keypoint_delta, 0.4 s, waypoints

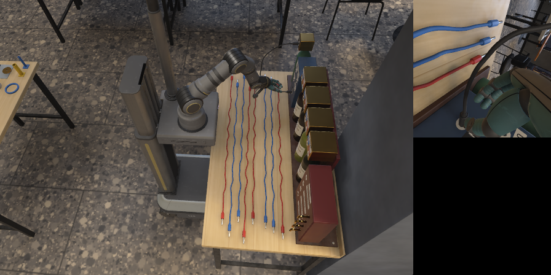R 335 1385 1156, 82 53 -23, 10 26 96, 25, tips 12 21 104, 18 58 106, 4 58 105. Base. Camera 1476, -5 85 52, 100 5 0

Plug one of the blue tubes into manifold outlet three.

R412434514405581491414574482t500500500i500500500m500500500 B500500500
